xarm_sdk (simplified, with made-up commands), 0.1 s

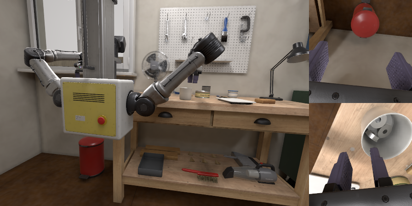R 353 -473 1013, 4 3 -100, 68 73 5, 32. L 416 418 1007, 0 0 -100, 0 100 0, 94. Base. Camera -631 -401 998, 97 18 -15, 19 -98 4
right.set_servo_cartesian([352.7, -473.1, 1012.9, 177.2, 0.2, 137.2])
right.set_gripper_position(287)
left.set_servo_cartesian([416.1, 417.7, 1007.0, 179.9, 0.0, -179.9])
left.set_gripper_position(850)
base.move(0.0, 0.0, 0.0)

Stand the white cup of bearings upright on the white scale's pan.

right.set_servo_cartesian([358.6, -465.1, 1012.8, 176.9, 0.2, 137.9])
right.set_gripper_position(308)
left.set_servo_cartesian([415.8, 417.4, 1007.1, 180.0, 0.0, -179.9])
base.move(0.0, 0.1, 0.0)
